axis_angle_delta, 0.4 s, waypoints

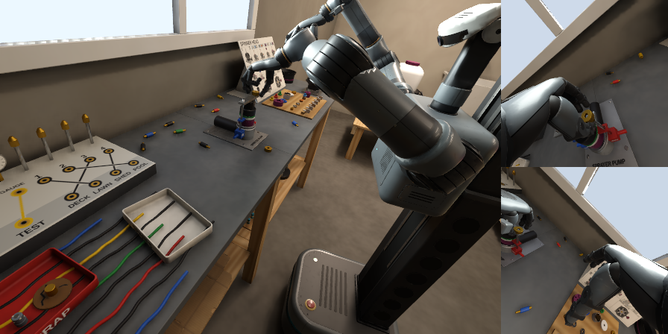R 479 -355 294, 0 0 -100, 100 0 0, 96, tips 17 -13 122, 29 106 123, 6 107 125, -18 107 121. L 582 -117 170, 13 0 -99, -99 -6 -13, 32, tips 17 -22 123, 26 -71 125, 6 -71 125, -13 -40 67. Base. Camera 365 735 442, 18 -80 -57, -94 -30 13

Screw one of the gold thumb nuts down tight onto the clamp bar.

right position: 0.0 0.0 0.0; thumb: 0.0 0.0 0.0
left position: 0.0 0.0 0.0; rotation: 0.02 -0.01 1.00 20.5; thumb: 0.0 0.0 0.0; index: 0.0 -0.1 0.0; middle: 0.0 0.0 0.0; ring: 0.0 0.0 0.0
base: 0.0 0.0 0.0
